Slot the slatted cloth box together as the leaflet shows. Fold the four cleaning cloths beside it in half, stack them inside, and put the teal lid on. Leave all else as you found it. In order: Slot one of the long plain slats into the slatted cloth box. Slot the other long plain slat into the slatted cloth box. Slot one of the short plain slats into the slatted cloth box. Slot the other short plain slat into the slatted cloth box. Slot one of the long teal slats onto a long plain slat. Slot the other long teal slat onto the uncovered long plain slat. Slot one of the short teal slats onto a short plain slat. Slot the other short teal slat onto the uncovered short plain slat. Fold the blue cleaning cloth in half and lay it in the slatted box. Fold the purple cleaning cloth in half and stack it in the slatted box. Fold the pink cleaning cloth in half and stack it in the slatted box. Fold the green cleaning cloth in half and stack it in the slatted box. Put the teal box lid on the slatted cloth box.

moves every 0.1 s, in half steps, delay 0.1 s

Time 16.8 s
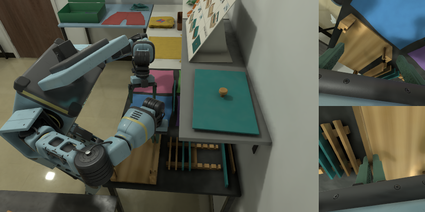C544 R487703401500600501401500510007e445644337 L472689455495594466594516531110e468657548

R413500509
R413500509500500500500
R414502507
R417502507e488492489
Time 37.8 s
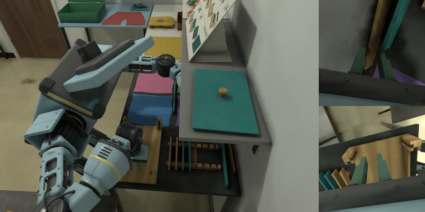C544 R469698364499600500401500510020e428648300 L579721431557582494419557508027e504664497

L504506498
L504506498
L504506501
L504508501
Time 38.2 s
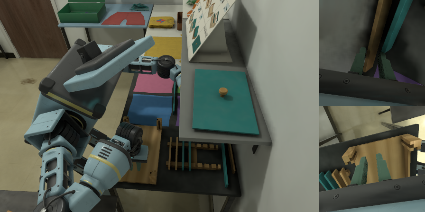C544 R469698364499600500401500510020e428648300 L580722431557582494419557508027e504665496

L504508498
L504506498
L504506501499500502500
L504508501
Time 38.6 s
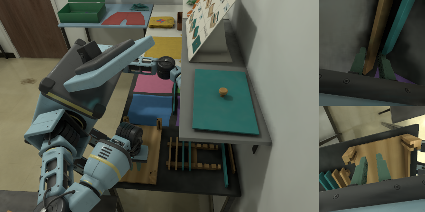C544 R469698364499600500401500510020e428648300 L581723431557582494419558508027e503666495

hold
L501502498
hold
L500500500
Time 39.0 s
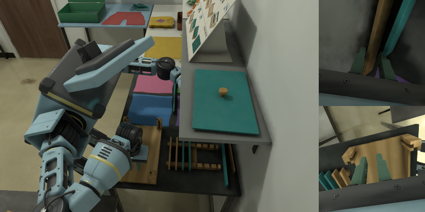C544 R469698364499600500401500510020e428648300 L581725431557582494418557508027e503667495

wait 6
L497502500501500498500
L494504500501500498493
L494506500
L494504500500500500494
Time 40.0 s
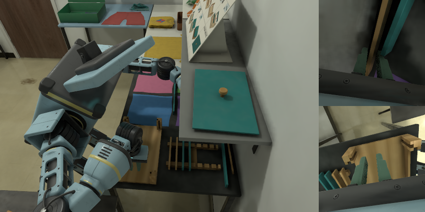C544 R469698364499600500401500510020e428648300 L581725431557582494419558508020e503667495

L494504500
L497504500
hold
hold
L500502500502500501487
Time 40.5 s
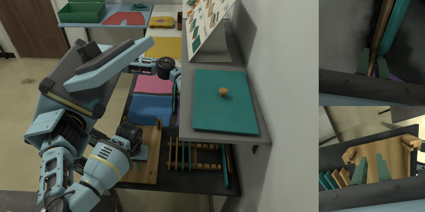C544 R469698364500600500401500510020e428648300 L580726431557582494419558508013e503667496

hold
L500502500500500500500
hold
hold
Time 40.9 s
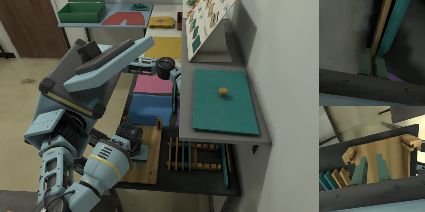C544 R469698364499600500401500510020e428648300 L580726431557582494419558508007e503667496

hold
L500498500
L500494500
L500488500
L500484500
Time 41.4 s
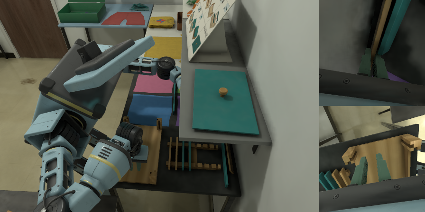C544 R469698364499600500401499510020e428648300 L580725431557582495419558508007e503667496

L503480500
L503478500
L501476498499500502500
L500476500
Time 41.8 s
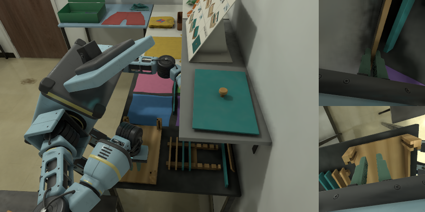C544 R469698364499600500401500510020e428648300 L580721431557582494419557508007e504665496

L502476501
L501478498
L501480498
L501484498
